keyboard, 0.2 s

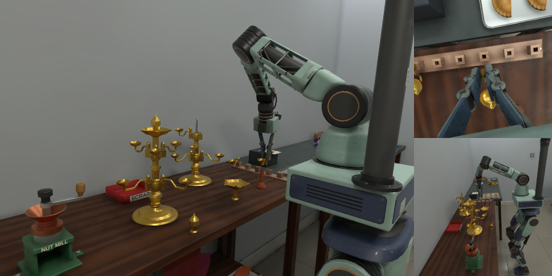R 280 310 1311, 11 98 17, 81 1 -59, 11. Base. Camera 413, 1 18 98, 100 -3 0

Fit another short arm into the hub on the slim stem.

> a27 r17 s18 q8 x11
